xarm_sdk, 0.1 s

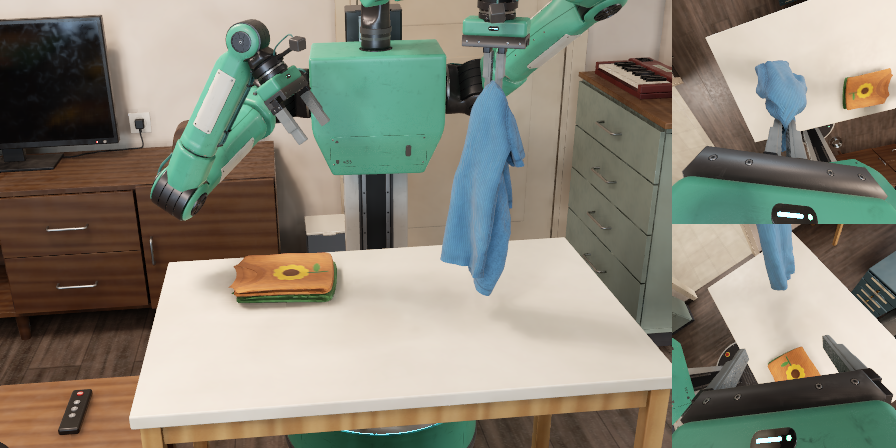R 486 -145 1145, 18 56 -81, 94 -34 -3, 110. L 579 189 1238, 0 -1 -100, -36 -93 1, 7. Base. Camera 2009 -78 1586, -92 -2 -39, 0 100 -3
right.set_servo_cartesian([486.0, -144.8, 1144.9, -178.1, -35.9, 69.0])
right.set_gripper_position(850)
left.set_servo_cartesian([579.4, 189.4, 1238.5, 179.5, -0.1, -21.2])
left.set_gripper_position(55)
base.move(0.0, 0.0, 0.0)

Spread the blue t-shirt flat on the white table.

right.set_servo_cartesian([486.1, -144.7, 1144.9, -178.1, -35.9, 69.0])
left.set_servo_cartesian([575.8, 189.9, 1234.7, 179.5, 0.0, -13.2])
left.set_gripper_position(60)
base.move(-0.1, 0.1, 0.0)
